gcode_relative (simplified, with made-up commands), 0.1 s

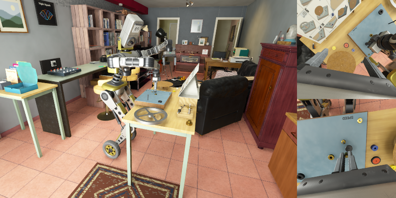R 308 96 92, 0 0 -100, -20 98 0, 12. L 382 267 308, 17 -20 -97, -77 -64 0, 110. Base. Camera 837 -1321 581, -36 85 -37, 92 40 2

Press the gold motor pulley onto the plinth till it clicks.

T1 G91 G1 X-2.5 Y2.6 Z-2.2 A0.0 B0.0 C0.0 S0.0
